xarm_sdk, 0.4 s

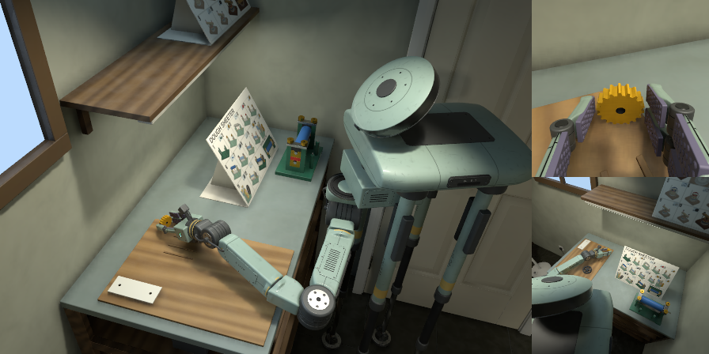R 799 -100 39, 64 -67 -37, -72 -69 1, 52. Base. Camera 653 1026 1082, -13 -78 -61, -99 14 3
arm.set_servo_cartesian([798.7, -100.0, 38.5, 178.9, -68.3, -45.4])
arm.set_gripper_position(366)
base.move(0.0, 0.0, 0.0)

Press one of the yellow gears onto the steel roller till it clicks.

arm.set_servo_cartesian([799.2, -99.9, 39.3, 179.4, -64.9, -45.8])
arm.set_gripper_position(398)
base.move(0.1, -0.2, 0.0)
